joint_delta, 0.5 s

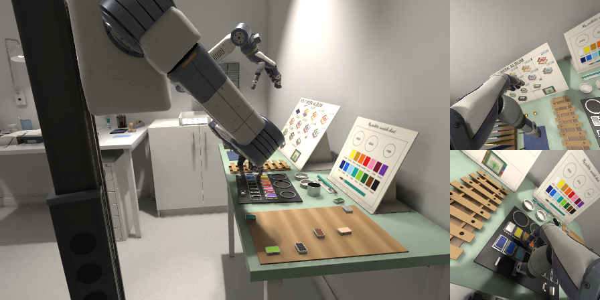R joints 43 -1 -90 87 8 -100 105, 426 101 33, -1 0 -100, 94 -34 -1, 24, tips 15 20 124, 15 74 125, 6 44 65, -10 42 57, -22 41 52. L joints 57 49 -38 113 50 -94 42, 569 258 348, 0 0 -100, -100 0 0, 96, tips 15 12 123, 21 -106 124, 4 -106 125, -13 -107 122, -28 -104 102. Torso joints 779. Base. Camera 36 -726 398, 32 91 -28, 94 -34 -3

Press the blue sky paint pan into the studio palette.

R480488489512484477515501t500499500i500501500m500499509r500499509l501498508 L500499500499500500500500 B500500500
